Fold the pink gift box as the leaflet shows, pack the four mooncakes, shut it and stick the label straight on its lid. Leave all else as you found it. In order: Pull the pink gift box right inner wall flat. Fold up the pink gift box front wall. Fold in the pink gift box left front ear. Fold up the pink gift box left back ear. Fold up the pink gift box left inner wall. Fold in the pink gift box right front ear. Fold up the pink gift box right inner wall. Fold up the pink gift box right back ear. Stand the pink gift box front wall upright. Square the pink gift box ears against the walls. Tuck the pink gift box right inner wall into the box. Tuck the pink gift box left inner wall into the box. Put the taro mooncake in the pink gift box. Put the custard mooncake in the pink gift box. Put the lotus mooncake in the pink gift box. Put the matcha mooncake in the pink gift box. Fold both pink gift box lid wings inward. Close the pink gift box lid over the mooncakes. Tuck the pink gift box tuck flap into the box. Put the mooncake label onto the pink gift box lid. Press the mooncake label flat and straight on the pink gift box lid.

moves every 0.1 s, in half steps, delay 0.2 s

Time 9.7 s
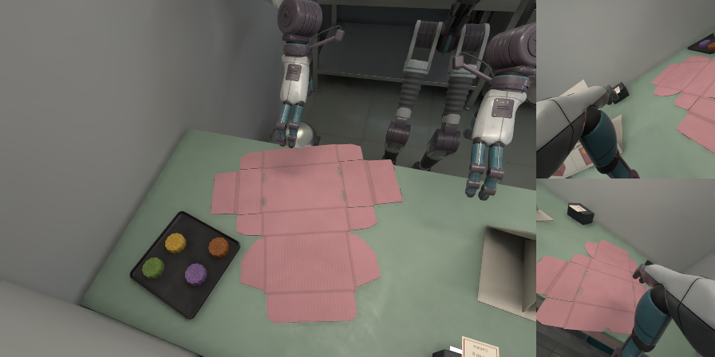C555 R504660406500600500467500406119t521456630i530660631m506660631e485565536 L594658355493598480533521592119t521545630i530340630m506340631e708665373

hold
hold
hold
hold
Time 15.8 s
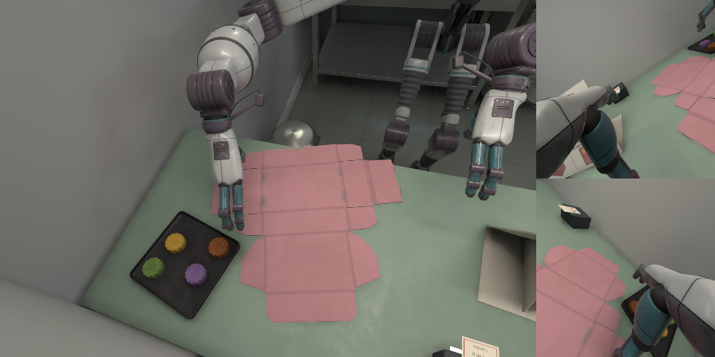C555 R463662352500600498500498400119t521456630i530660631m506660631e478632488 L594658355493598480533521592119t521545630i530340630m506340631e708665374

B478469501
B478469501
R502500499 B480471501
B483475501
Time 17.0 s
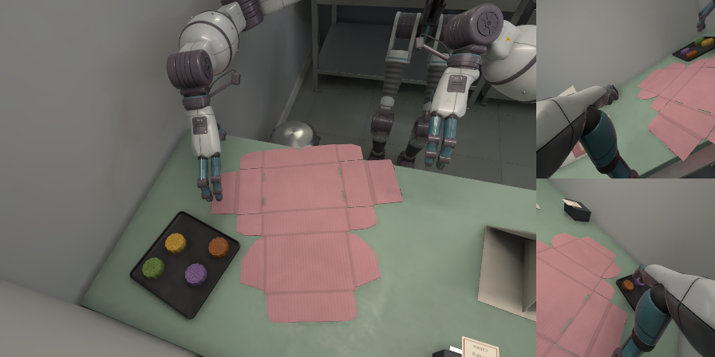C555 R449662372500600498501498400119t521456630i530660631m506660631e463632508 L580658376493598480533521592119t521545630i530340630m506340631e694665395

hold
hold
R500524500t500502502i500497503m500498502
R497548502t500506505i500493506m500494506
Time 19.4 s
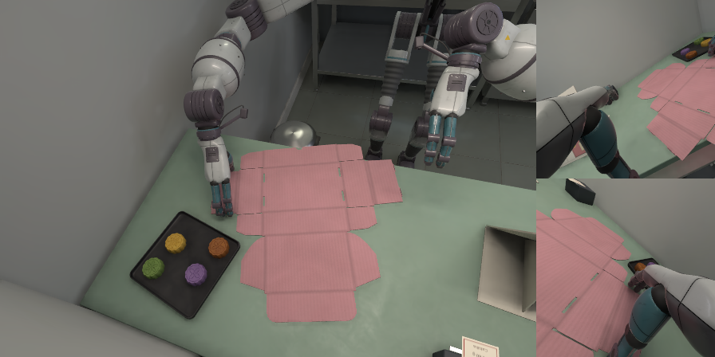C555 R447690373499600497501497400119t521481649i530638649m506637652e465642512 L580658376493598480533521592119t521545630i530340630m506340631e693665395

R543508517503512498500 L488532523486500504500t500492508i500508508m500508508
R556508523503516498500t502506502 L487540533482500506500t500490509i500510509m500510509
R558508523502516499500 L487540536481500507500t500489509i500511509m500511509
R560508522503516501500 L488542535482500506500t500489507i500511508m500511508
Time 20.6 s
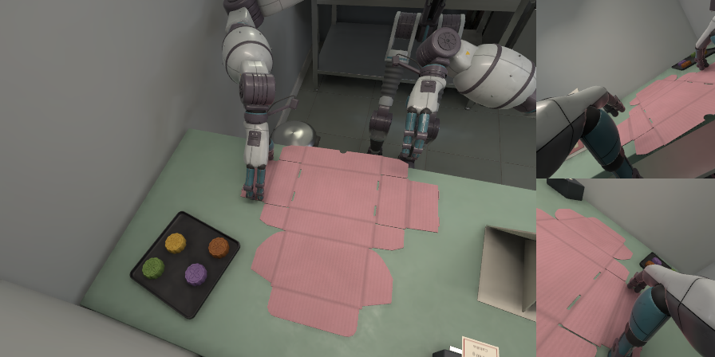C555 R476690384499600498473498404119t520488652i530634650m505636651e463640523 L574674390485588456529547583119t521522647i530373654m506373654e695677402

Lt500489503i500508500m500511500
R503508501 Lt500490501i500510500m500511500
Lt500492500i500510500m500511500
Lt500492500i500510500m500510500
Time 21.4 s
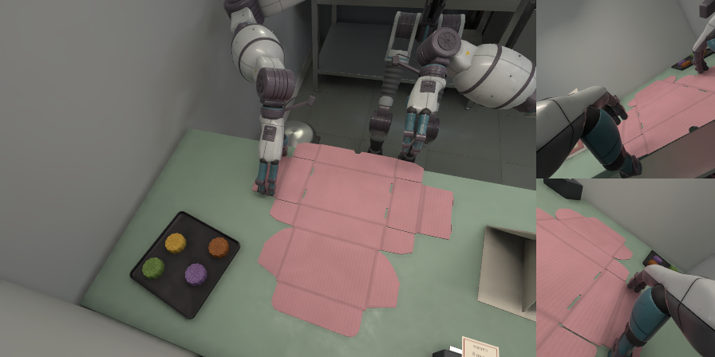C555 R484690386499600499467498406119t520488652i530634650m505636651e463641523 L574674390485589456529547583078t521499653i530399654m506400654e695677402

Lt500489500i500511500m500505500
Lt500489500i500504500m500505500
Lt500489500i500504500
Lt500489500
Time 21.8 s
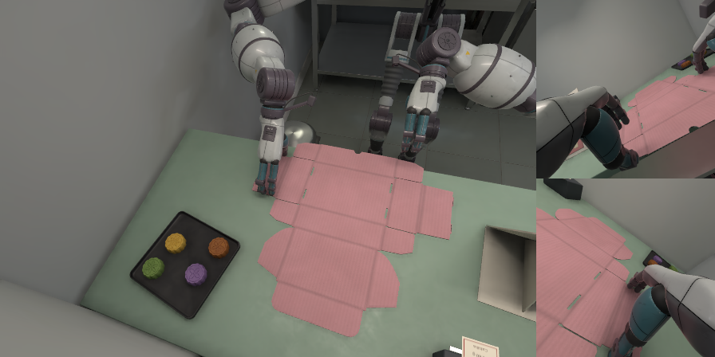C555 R484690386499600499467498406119t520488652i530634650m504636651e463641523 L574674390485589456529547583051t521485653i530413654m506413654e695677402

Lt500493500i500499500m499500500
Lt500496499i500504499m500503499
R506508506 Lt500501500i500500501m500501500
R509508511 Lt500498500
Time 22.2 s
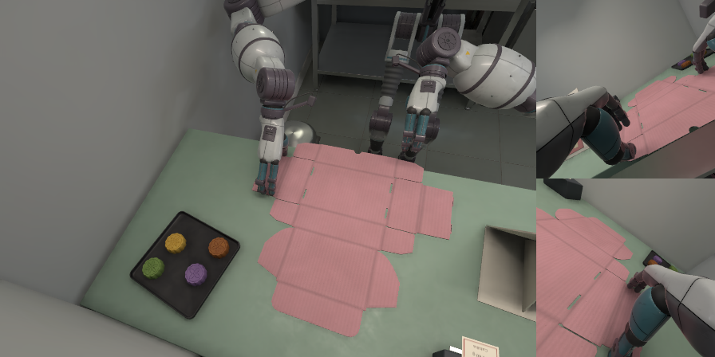C555 R484690386499600499467498406119t520488652i530634650m504636651e463641523 L574674390485589456529547583035t522472653i530416654m506416654e695677402

R510508513 Lt500496500i500501500m500501500
R510508513 Lt501486498i500509498m500504499
R508500509t500499499i500502499m501498500 Lt500499500i500500499m500499500
R506488506t504491496i500507496m501504497 Lt499502501i500497501
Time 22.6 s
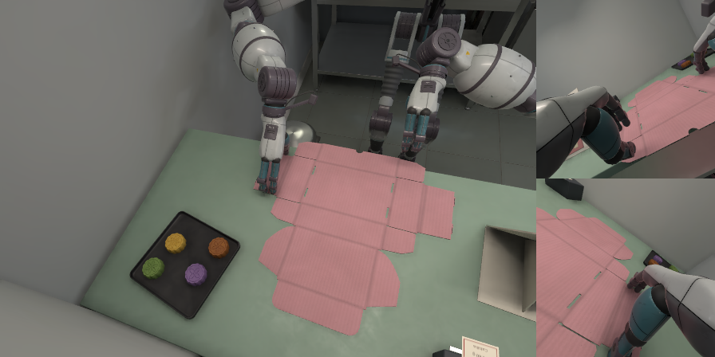C555 R485690388499600499467498406119t520488652i530634650m504637651e463641525 L574674389485589456529547583032t522470653i530417655m506418654e695677402

R501478502t501485492i500511494m501507495 Li500495501
R500472500t500485492i500509495m501509494
R500482500t499491494i500505497
Rt499496497
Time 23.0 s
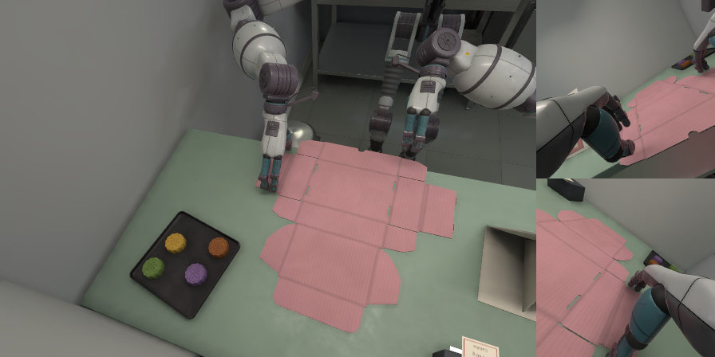C555 R486688389499600499467499406119t523480648i530640647m505640648e462640525 L574674389485589456529546583030t521467653i530417655m506417654e695677402

hold
hold
R518476491500490500500t500502502i500497502m500498502 L492512519490504503500
R538458482499480503500t500506504i500493505m500494505 L485522537481506507500
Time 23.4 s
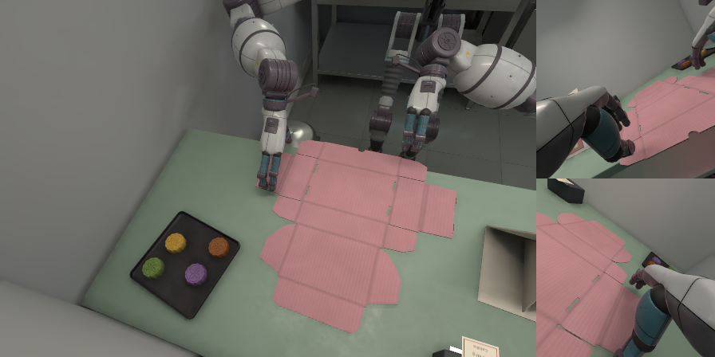C555 R486686389499600499467499406119t522471642i530645644m506646645e462640525 L574674389485589456529547583031t521468653i530417655m506417654e695677402

R551462472499462505500t500509506i500490506m500491506e502492468 L482530544476506510500
R555484467500444507500t500511506i500489506m500489506e505496465 L480532540476504510500
R553496464500436507500i500489506m500489506e506502464 L477538532474502511500
R551500465500434507500t500505503i500490505m500489504e509506460 L476542526474502511500
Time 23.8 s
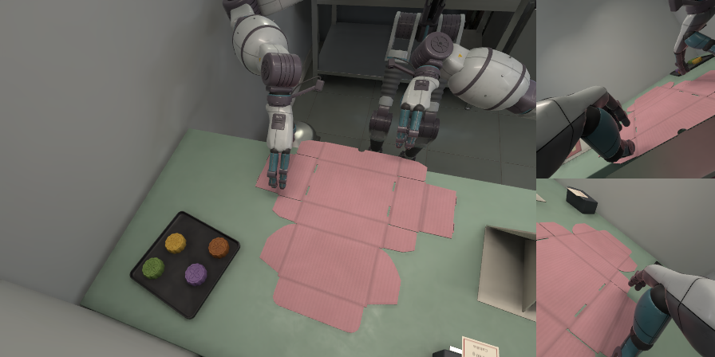C555 R493680386497600499481498402119t521476646i530639648m506640649e462639521 L571677395480582447530557577031t521468653i530417655m506417654e695681405

R549500466499434505500t500505503i500489503m500489502e511506456 L480548521474502511500e498524520
R552498466499434505500t500507503i500490501m500489500 L485546514476500510500e501520518
R552502469500436507500t500509502i500491500m500490500 L490550503479500508500e506518518
R550500467500436507500t500510501i500493499m500496499 L495548496482500506500e511516514
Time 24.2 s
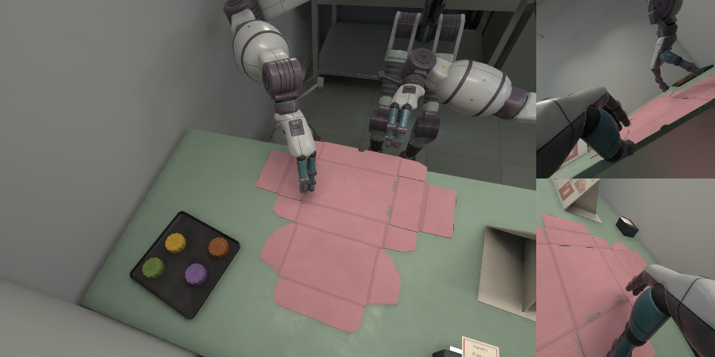C555 R503679378492600496528498404119t521485651i530625655m506625655e464640513 L566685400473569433525572564031t521468653i530417655m506417654e694686409

R550502468500436507500t500511501i500497500m500496500 L499532494
R550502468500436507500t500508499i500498500m500497500 L500512496497502502500
R547508470500436507500t500497500i500498500m500498500
R542520473501440506500t500505501i500492500m500495500
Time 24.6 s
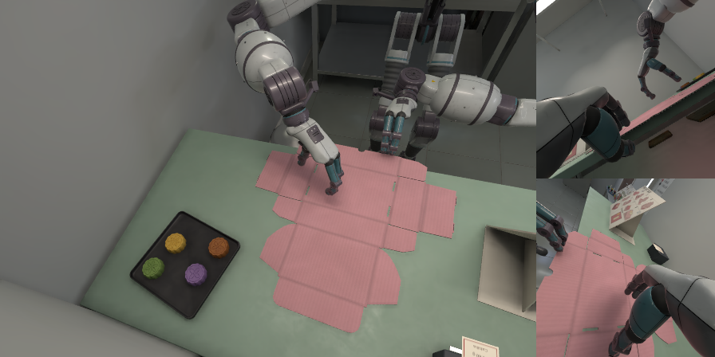C555 R514679372489599491568500427097t521498654i530614655m506616654e468642500 L565693400471559425522581555031t521468653i530417655m506417654e695690412

R529548483500462504500t500502500i500500499m500499500
R514568492t500500499i500502500
R501552502t500498499
R497520502t500501499
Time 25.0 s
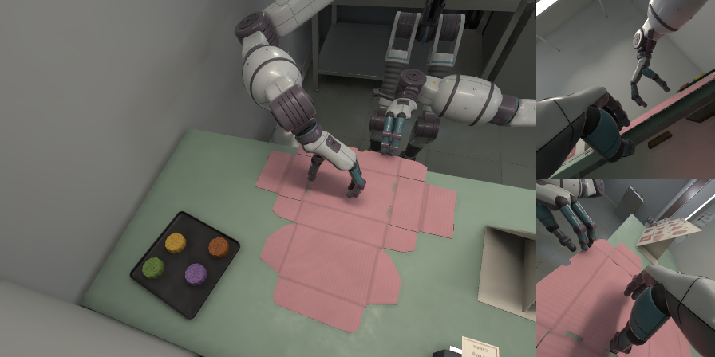C555 R522683366489598486591504459088t521502655i530609655m506612655e474645487 L565693399470559425522581555031t521468653i530417655m506417654e696690412

Rt501500500i501499500m500499500
Rt500508501i501493501m500496500
Rt500501500i502500500m499500500
Rm500502500
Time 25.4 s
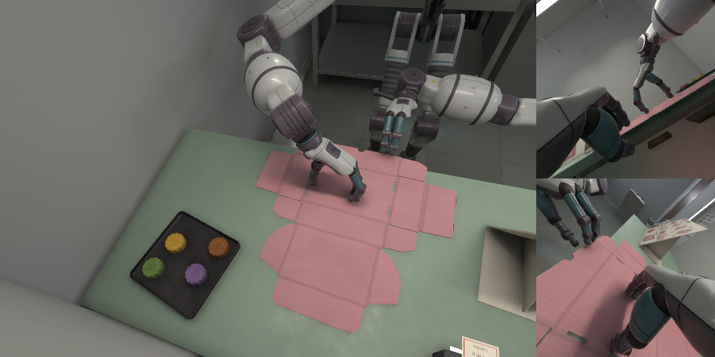C555 R523688366491598484591502459091t521501653i528613654m506613655e475648488 L565693400470559425522581554031t521468653i530417655m506417654e696689412

Ri502502500
Rm500501500 L498502497
Ri502501501 L498502497
hold
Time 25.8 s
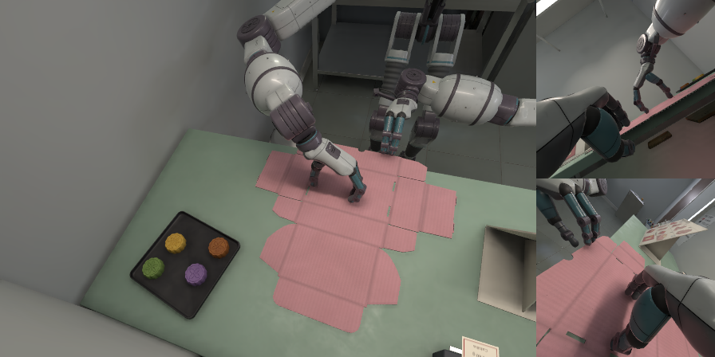C555 R523688366492598484591501459090t521503653i529613654m506613655e475648488 L565693400470559425522581554031t521468653i530417655m506417654e696690412

Ri502501501
Ri503501500
L492496484
L482488457e491484485
L478472448506500499500e486474476
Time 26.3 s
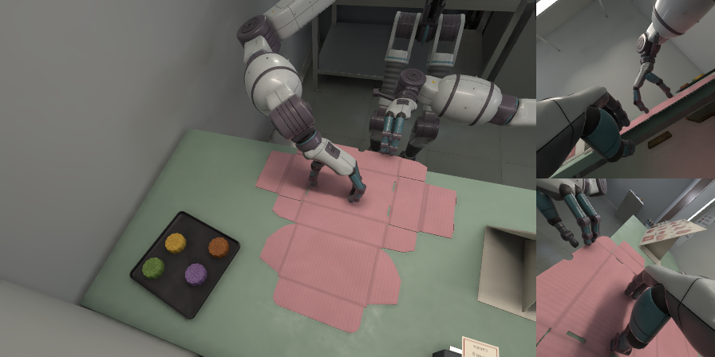C555 R522688366492598484591501459090t521503653i529613655m506613655e475648488 L565693400470559425522581554031t521468653i530417655m506417654e696690412

L483450459516500495500e482470474
L486436469524500490500e478466471
L486430464528500488500t501497499e472460465
Ri502501501e500494496 L481438449531500489500e470456465
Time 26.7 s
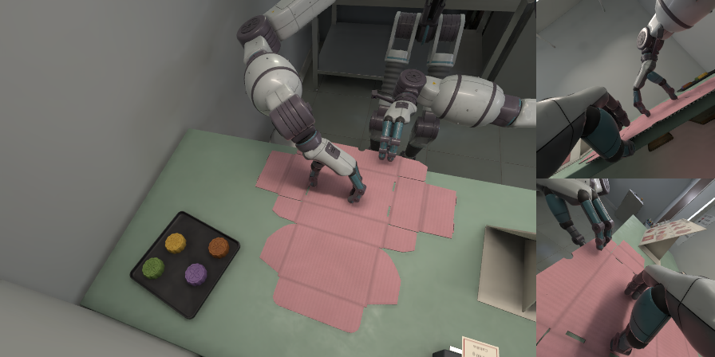C555 R522688366492598484591501459090t521503653i530613654m506613655e475648488 L561688392471563428523578559032t521470654i530417655m506417654e693685408

L475448435532500488500t501492499e469456467
R500518500 L472464426532500488500t501490499e466458471
Ri503501500 L471486420532500488500t502489499e468464475
L470508418531500489500t502489498e470472481
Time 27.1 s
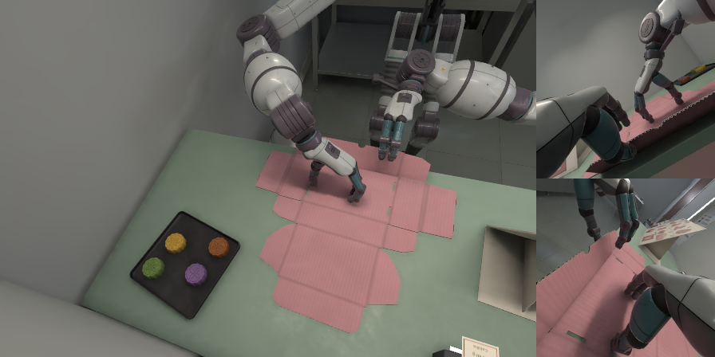C555 R522688366491598484591501459091t521503653i530613655m506613655e474647488 L558676383477579443529561573036t521474654i530417655m506417654e687677401

L470526418531500489500t501490498e469480488
L486520453e488492496
L512494512491500505500e516504504
L540480555474502511500t501494499e548514511
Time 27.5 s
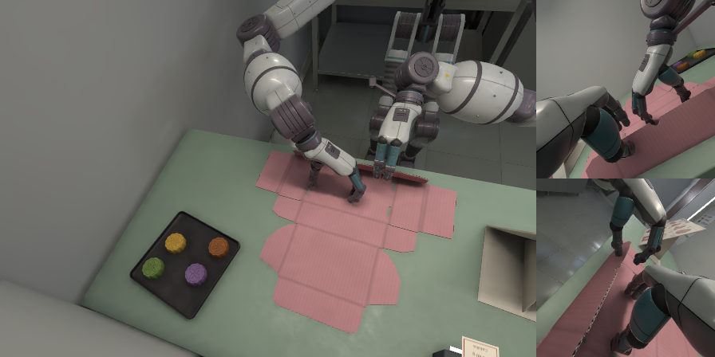C555 R522688366492598484591501459091t521503653i530613655m506613655e474647488 L552677369485592463534540585031t521468653i530417655m506417654e680671397

L562488561476504510500e569516515
Ri502500500 L571510541490512503500t500499500e593506515
L576528518509522495500t500501500e612488512
L570530496518524491500t499506501i500497500m500497501e610474509
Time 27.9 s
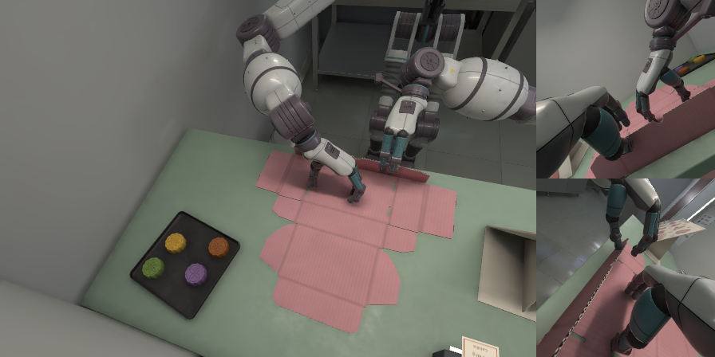C555 R522688366492598484591501459091t521503653i530614655m506613655e474647488 L558674376481587454533550580024t522461652i530417655m506417654e688673399

L557522482518522491500t499510501i500495500m500495500e593468507
L544514476515518491500t499509501m500496500e572464504
L539512472514518492500
L524506467514526492500
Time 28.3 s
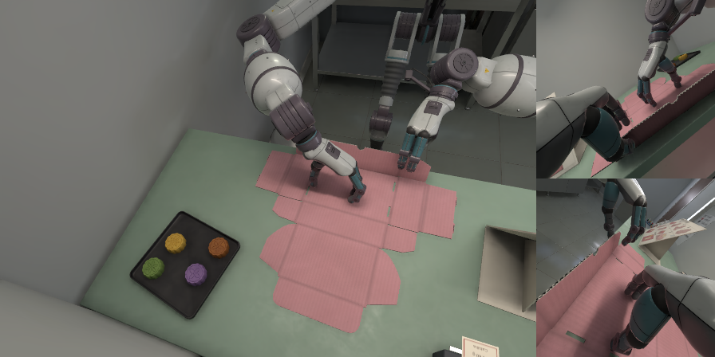C555 R523688365492598484591501459090t521503653i530613654m506613655e474647488 L572679377478591464547542577032t522466653i530414655m506414655e709669401

L499498459510540494500
L475488459509550495500
L462486464508554493500
L457484475506556494500e489438469
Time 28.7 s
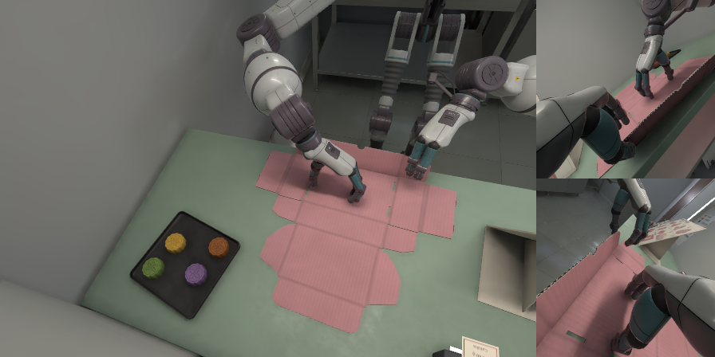C555 R522688366492598484591501459091t521503653i530613654m506613655e474647488 L576680371478595476564533569039t521472653i530412655m506412654e720660400

L450486483506556494500e476442468
L449488493506554494500e461452470
L445492502506554494500t501498499e450462471
L446498516504554495500
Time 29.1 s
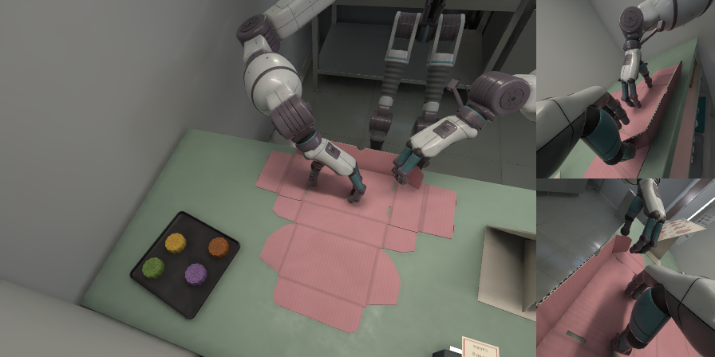C555 R522688366492598484591501459090t521503653i530613654m506613655e474647488 L568677367477597488588526540041t520474654i530412655m506412654e718648394

L447504525503554493500t502497499
L473500514502536496500t502497500
L513492487502504499500
Ri502500501 L547492470500474504500
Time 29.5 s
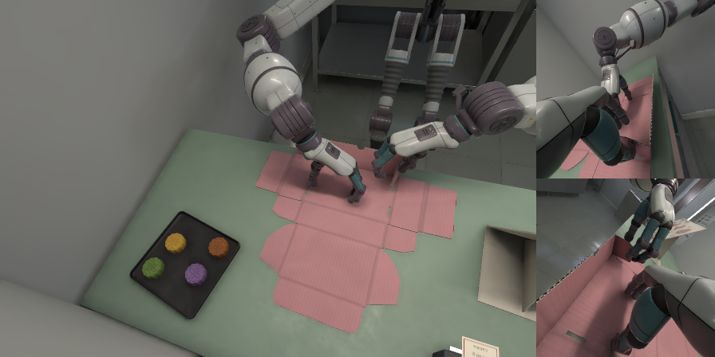C555 R522688365492598484591501459090t521503653i530613654m506613655e474647488 L557676371479598499598521504041t521474653i530412655m506412654e706643389

Ri502499501 L559498474500458507500
L562502472500468512500t500501500i500504500m500503500e578500526
L566498454499498517500t499499500i500502500m500501500e577500528
L571498436496522521500t500491499i500506499m500503500
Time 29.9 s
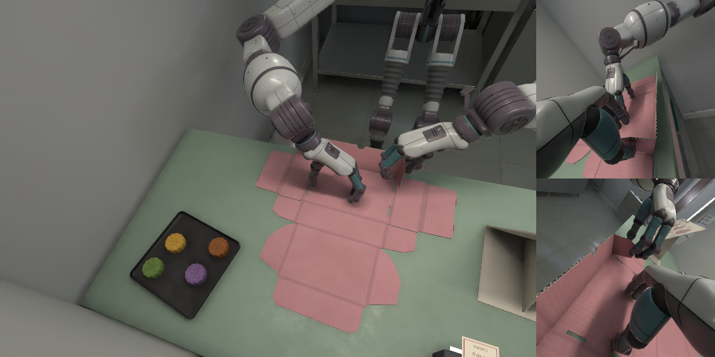C555 R522688365492598484591501459090t521503653i530613655m506613655e474647488 L564674367478597497596522514039t522471653i530412655m506412654e713642391

L576504432498528524500t499498500i500502500
L576516436499524526500m500501500
L577530438500518531500t500493499i500506499m500503499
L576542440501514532500t500501500i500501500m500501500
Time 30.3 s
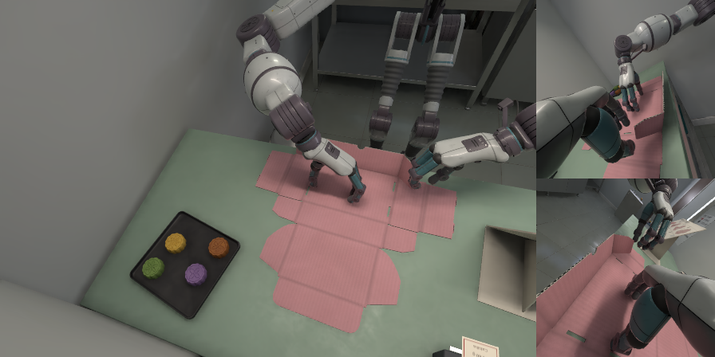C555 R522688366492598484591501459091t521503653i530613655m506613655e474647488 L578673357464593497593536507030t522466653i530417654m506415654e727644397

L577548442501514532500t500498500i500502500m500501500
L559546455501510525500t500503501i500497501e504562535
Ri503500500 L528538476501506513500
L503530493
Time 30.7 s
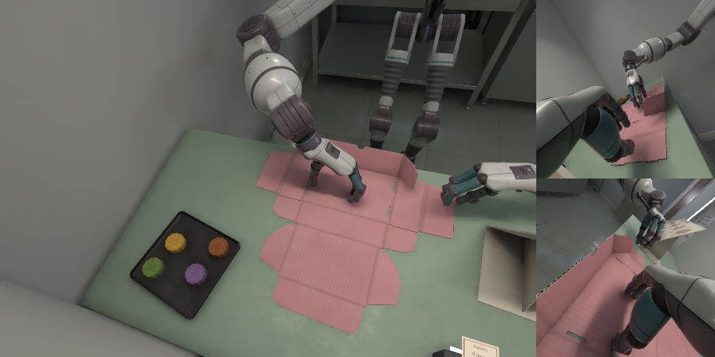C555 R522688366492598484591501459090t521503653i530613655m506613655e474647488 L593680345444583502583556497028t522466653i530419654m506417654e734660407

L496530500
L496524500
L497514499
Lt499504501
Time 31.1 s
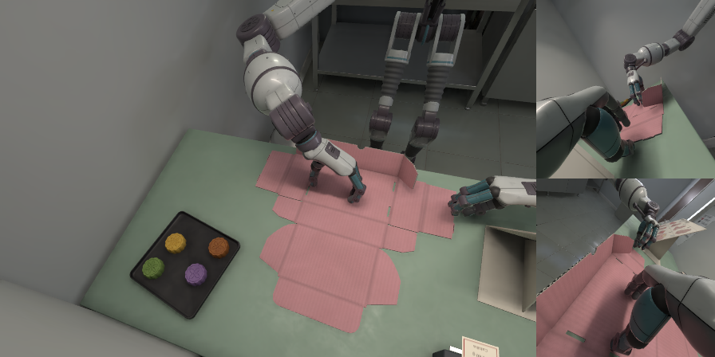C555 R522688365492598484591501459091t521503653i530613655m506613655e474647488 L597686342439580504579561495028t522466653i530417655m506417654e733665410

Lt499505501
Ri502500500 Lt499507501
L490508499
L479506501t499508502
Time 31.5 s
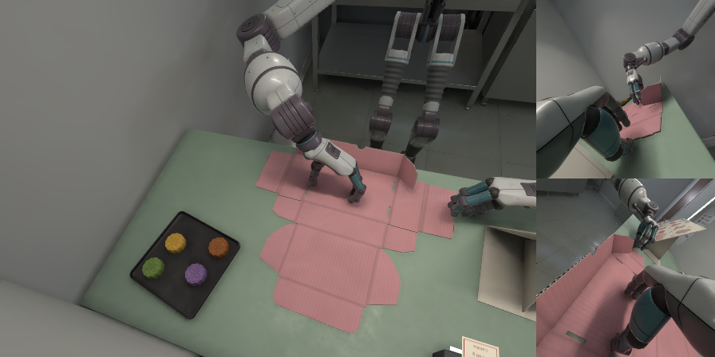C555 R523688366492598484591501459090t521503653i530613655m506613655e475647488 L597687342440580504580560495026t522463652i530417655m506417654e733665410

L472502503t499508502
L469502502t499508502
L475502501t500507501
hold
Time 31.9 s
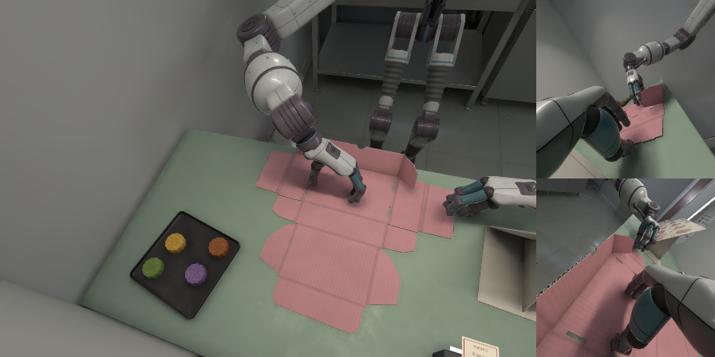C555 R523688366491598484591501459090t521503653i530613654m506613655e475647488 L593686343440580504580560495029t521467653i530417655m506417654e732665409

hold
hold
L496496500t500503500
L496486500e504488495
L495474499t501500500
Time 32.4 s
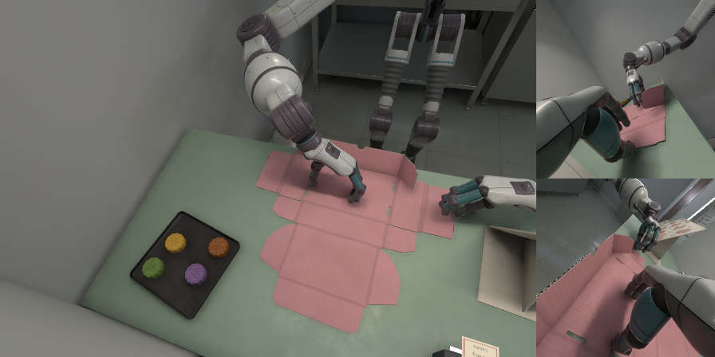C555 R522688366492598484591501459091t521503653i530613654m506613655e475647488 L591685343440580504580560495032t521469654i530417655m506417654e730666408

Ri503499501 L496470498t501497500
L494470501t500496500
L492470502
L486470504
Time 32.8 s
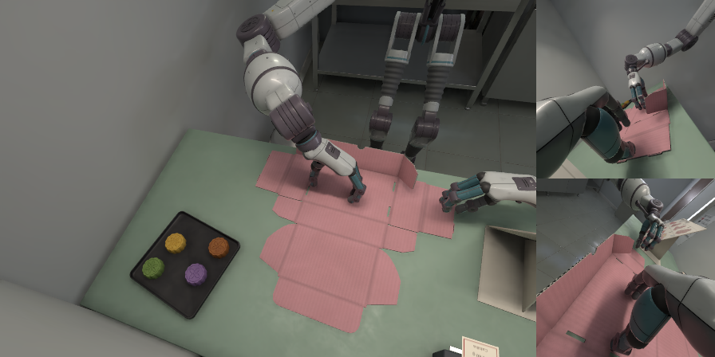C555 R522688366492598484591501459091t521503653i530613654m506613655e474647488 L590681343440580504580560495033t521470654i530417655m506417654e730663407

L481470504
L475474508
L472478507e490484487
L467482511
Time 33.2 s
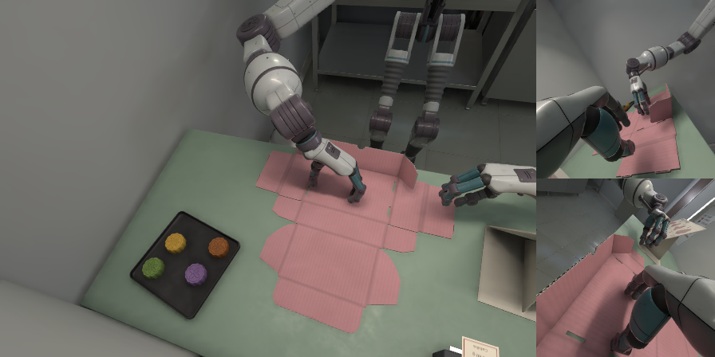C555 R523688365492598484591501459090t521503653i530613655m506613655e474647488 L588674344440580504580560495030t521468654i530417655m506417654e730661405

L465484512
L460494515
L463500513t500501500i500499500m500499501
L489526502t500504500i500495500m500495501
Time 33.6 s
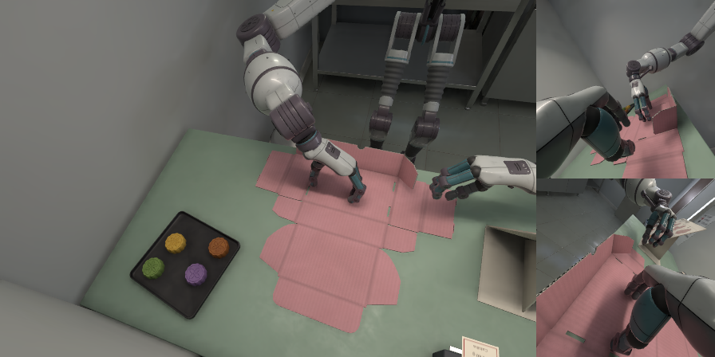C555 R522688365492598484591501459090t521503653i530613655m506613655e475647488 L582670347440580504580560495030t521468654i530417655m506417654e727658403

L520548490m500495500
Ri502499500 L528566485e513526518
L517562490
L491526501501500497500
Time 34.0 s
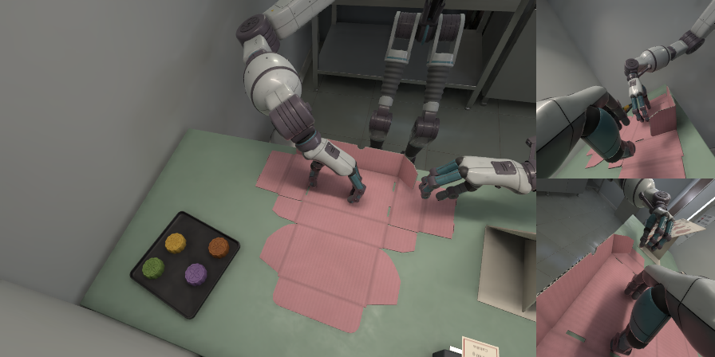C555 R522688366492598484591501459091t521503653i530614655m506613655e474647488 L579674348440580504580560495037t521471654i530413655m506413655e725661403

L467482508
Ri502501501 L457454514500500507500
L460454515500500516500
L461460516502500522500
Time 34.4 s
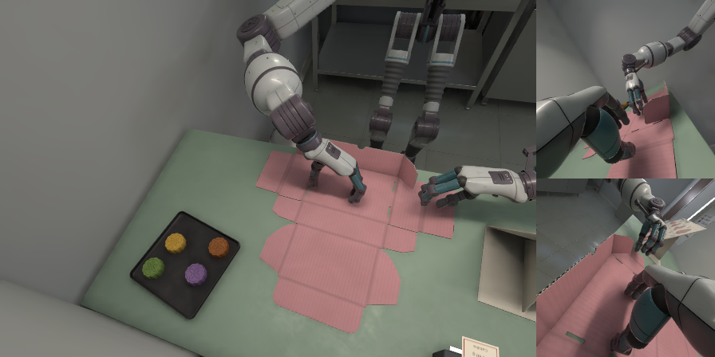C555 R523688365492598484591501459090t521503653i530613654m506613655e474647488 L579679348440580504580560495039t521472654i530412655m506412654e724663403

L456464517503500524500e475534508
L451476520503500524500e468538510
Ri502500500 L452480510501498518500t500496500i500503500m500502500
L474490469500494504500i500505500m500505500
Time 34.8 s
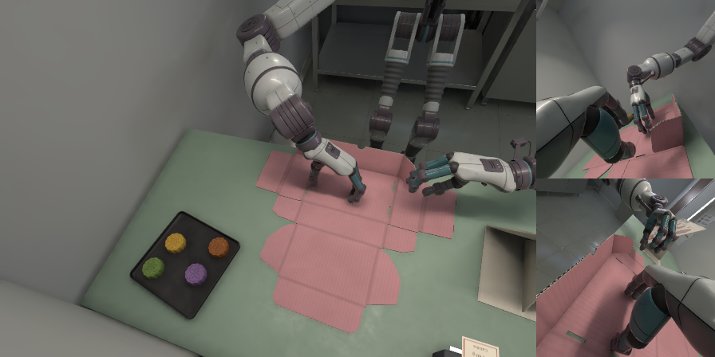C555 R523688366492598484591501459090t521503653i530613655m506613655e474647488 L570669352430571505571570495039t521472654i530412655m506411654e720668404

L500492418499488491500t500497499i500501499m500501500
L510498389500480481500t500494499i500503499m500501500e487434459
L504508386501474474500t500499500i500501500m500502500
L499520393502470473500
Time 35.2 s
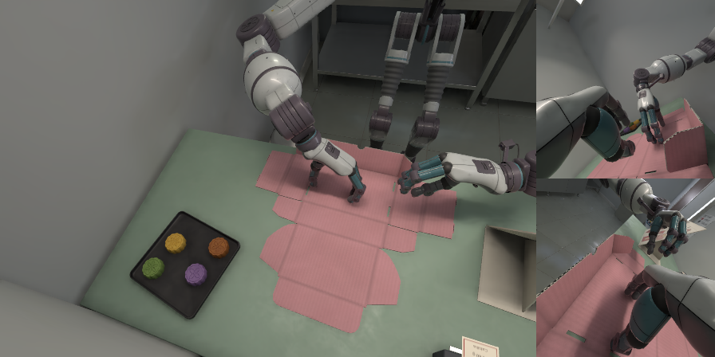C555 R522688366492598484591501459091t521503653i530613655m506613655e474647488 L564666346427568502568573498032t521468654i530416655m506415654e714668402

L498538410502468476500
L511568444499468487500e514472492
L523586477497472499500e536506513
L521576497498482504500
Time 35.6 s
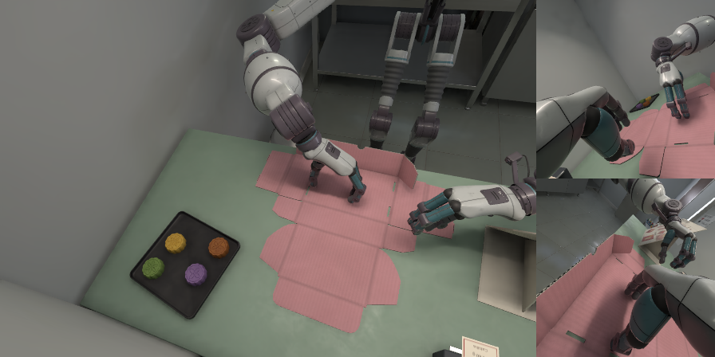C555 R522688366492598484591501459090t521503653i530613655m506613655e474647488 L565670324441580491579560514029t521466653i530417655m506416654e710654394

L509548499
Ri503500500 L497532499
L496530500
L497518499
